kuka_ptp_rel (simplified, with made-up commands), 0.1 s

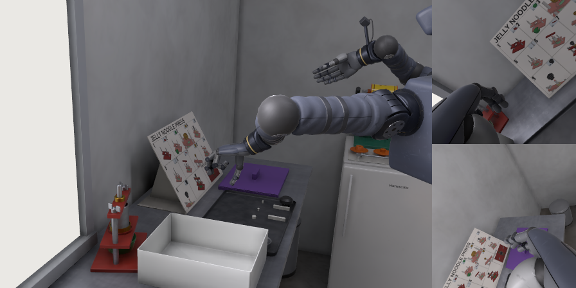R joints 95 12 -64 122 47 -99 163, 458 109 503, 38 84 -38, 81 -50 -30, 96, tips 15 -12 123, 21 106 124, 4 106 125, -13 107 122, -28 104 102. L joints 31 97 -55 131 22 -72 95, 420 493 194, 13 26 -96, -77 -59 -26, 61, tips 15 -9 124, 24 -85 125, 6 -85 125, -10 -40 66, -22 -39 60. Torso joints 849. Base. Camera -732 1150 711, 84 -46 -30, -47 -88 4

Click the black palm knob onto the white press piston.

L: PTP_REL {A1 0.09, A2 -4.78, A3 0.54, A4 0.40, A5 -0.91, A6 -4.46, A7 -2.42}
L: GRIP(61.6)
